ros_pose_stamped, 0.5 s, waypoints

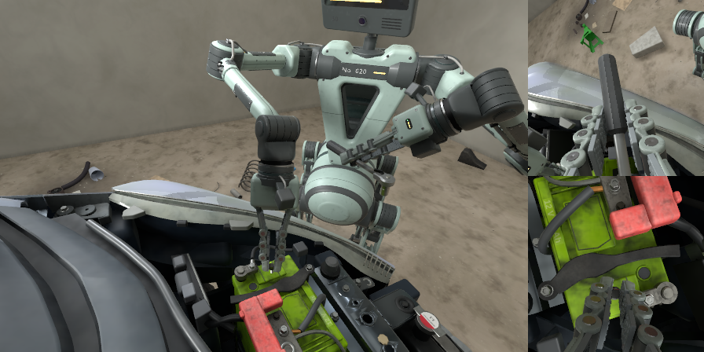R 746 -78 832, 37 11 -92, 28 -96 -1, 9. L 541 27 967, -18 -71 -68, -71 57 -42, 19. Camera 1081 26 1265, -77 -28 -57, -35 94 1
right_pose: {position: {x: 0.7455, y: -0.0775, z: 0.8321}, orientation: {x: -0.971, y: -0.139, z: -0.193, w: 0.031}}
right_gripper: {position: 0.0087}
left_pose: {position: {x: 0.5406, y: 0.0271, z: 0.9665}, orientation: {x: 0.326, y: -0.856, z: 0.329, w: 0.228}}
left_gripper: {position: 0.0190}

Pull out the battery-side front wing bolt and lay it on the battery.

right_pose: {position: {x: 0.7456, y: -0.0774, z: 0.8295}, orientation: {x: -0.971, y: -0.140, z: -0.194, w: 0.032}}
right_gripper: {position: 0.0208}
left_pose: {position: {x: 0.5406, y: 0.0273, z: 0.9673}, orientation: {x: 0.326, y: -0.857, z: 0.329, w: 0.227}}
left_gripper: {position: 0.0000}
